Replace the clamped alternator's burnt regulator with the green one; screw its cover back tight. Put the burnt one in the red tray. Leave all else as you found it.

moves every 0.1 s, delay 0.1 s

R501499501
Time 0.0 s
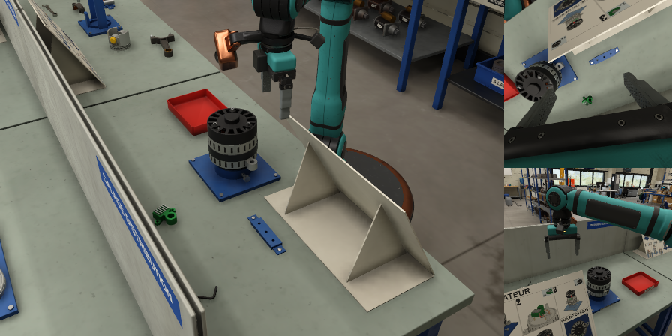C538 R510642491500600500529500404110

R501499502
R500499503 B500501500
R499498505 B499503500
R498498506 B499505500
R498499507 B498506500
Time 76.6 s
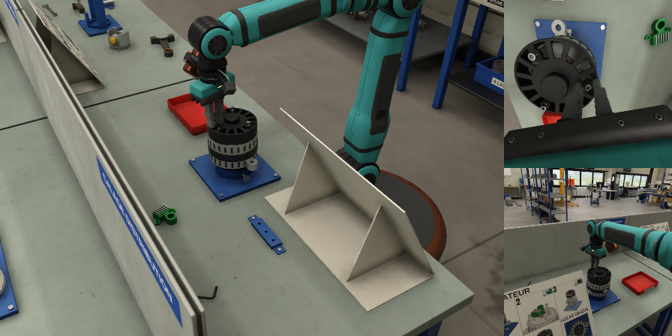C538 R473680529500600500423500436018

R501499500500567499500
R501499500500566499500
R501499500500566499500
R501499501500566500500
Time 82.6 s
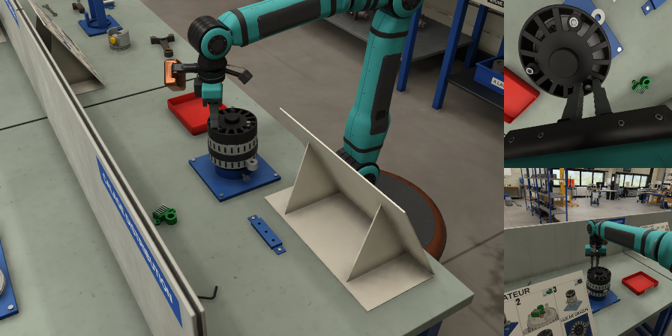C538 R473679529500600500492500400017

R501499501501566500500
R501499501501566500500
R501499500501567500500
R501499500500567500500
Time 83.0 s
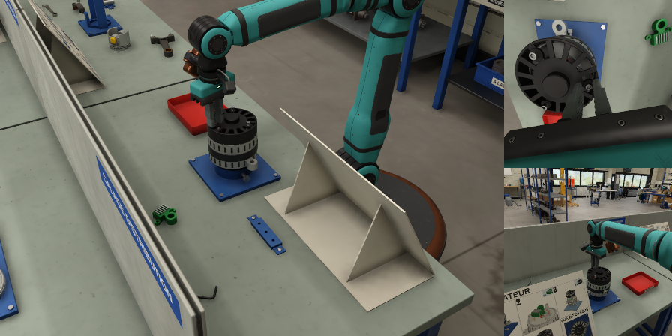C538 R473679529500600500423500436017

R501499500500567500500
R501499500500566500500
R500499500500566500500
R500499501500566500500
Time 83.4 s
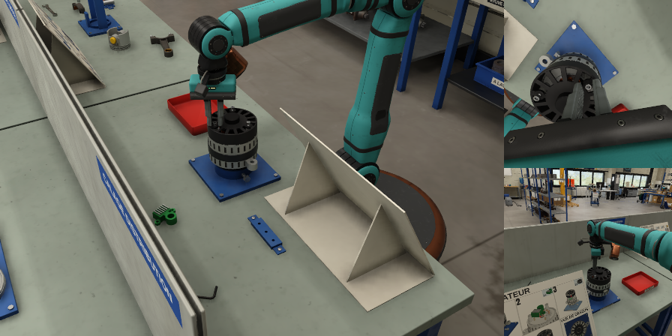C538 R473679529500600500401500512017

R501499501500557500500
R501499501500536499500
R501499500500505499483
R501499500499472500500
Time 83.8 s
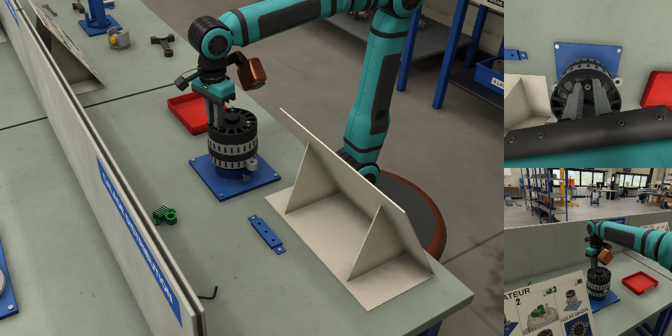C538 R473680529500600501431500572017

R501499501499448500500
R501499501499436500500
R501499500500433500500
R501499500500433501500
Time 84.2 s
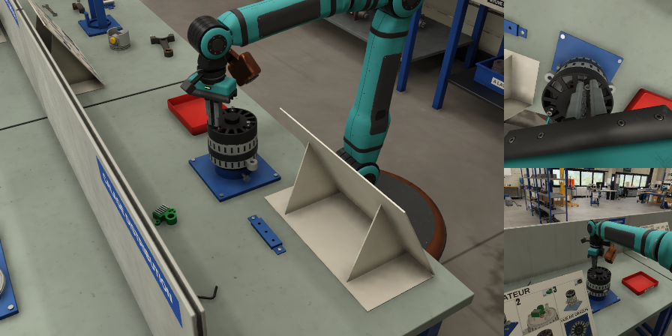C538 R473680529501600500406501533009

R501499500500434501500
R501499500500434501500
R501499500500434500500
R501499500500433500500
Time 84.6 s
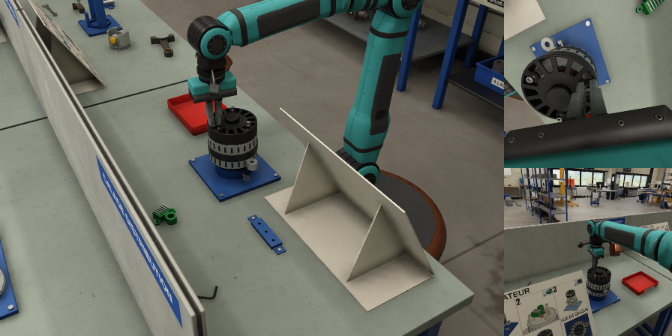C538 R473679529500600500411500455008

R501499501500433500500
R502499501499433500500
R502499501499434500500
R502499501499434500500
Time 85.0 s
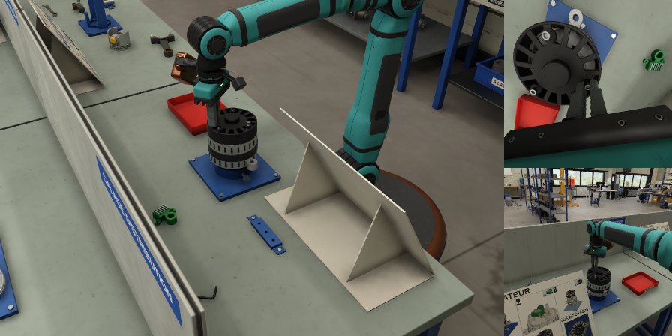C538 R473679529500600501471501404008

R502499501499434500500
R502499501500433500500
R502499501500433500500
R502498501500433500500
